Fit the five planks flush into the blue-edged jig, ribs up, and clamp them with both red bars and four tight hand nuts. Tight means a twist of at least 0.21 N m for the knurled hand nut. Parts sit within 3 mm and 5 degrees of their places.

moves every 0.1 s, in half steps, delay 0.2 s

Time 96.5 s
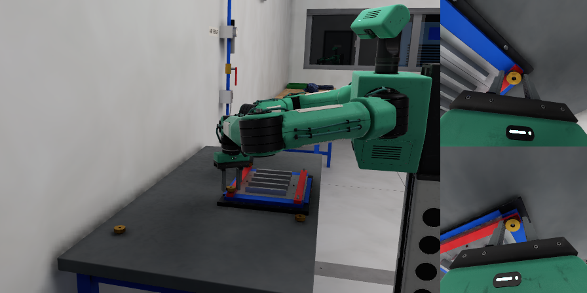C513 R526612658500600500540500592040e584557730 L505612578501600500405500468046e520543487

R502498499500400500500 L485448483500486500500
R502498499500412500478e496486500 L469444468500472500503
R502498499500482500500 L447462450500454500500
R502498499500558500500 L431488433500440500500e519492465
R500498500500592500500 L424500428500434500500e518494467
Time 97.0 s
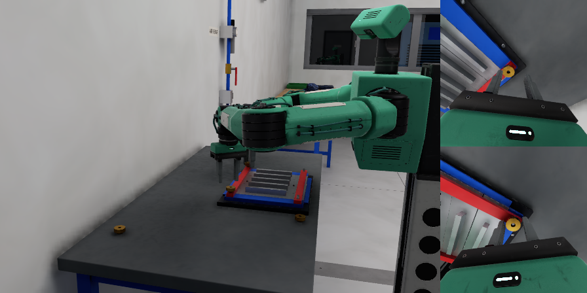C513 R526612657500600500451500587040e584554730 L501602575500600500409500458049e522539484

R501498502500598500500 L425504429500434500503
R503498501499598498500 L425508429500434500500
R503498501499598498500 L425508429498434501500
R501498502500598500500e498508496 L425506429498434501500
R502498504500600500500 L425506429499434503503
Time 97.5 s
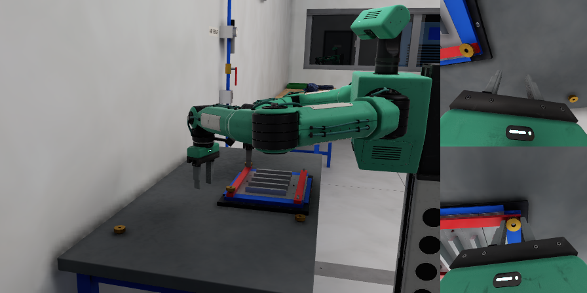C513 R526611657500600500532500595032e584558729 L478603554501600500456501410052e527539474

R504500503500598500500 L425506429501434502500
R504500503500592500500 L425506429500434500500e496500506
R503500501500558500500 L425506429498436501500
L426506431498436501503
L426506431501434502500
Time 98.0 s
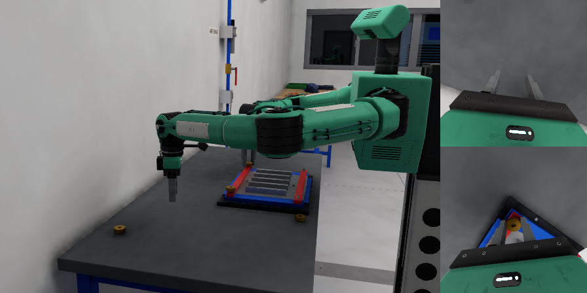C513 R526611657500600500593500537031e585560729 L457605533501600500518500402055e528540474

R504500500500502500500 L426506431499434503500
L430506436498438501500
L436506444498446501500
L453504456499458503500
L471500472499472503505
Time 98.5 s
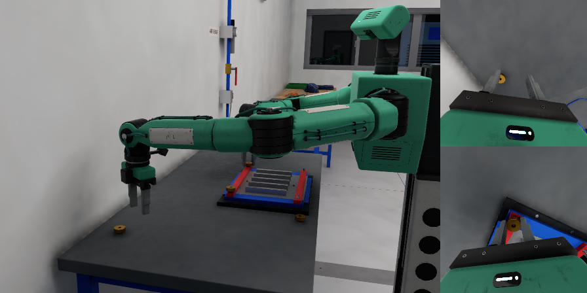C513 R526611657500600500594500534031e585560729 L436607514501600500572499430058e522542483

L487498486498486501500
L497498499500496500497e493496519
hold
hold
hold
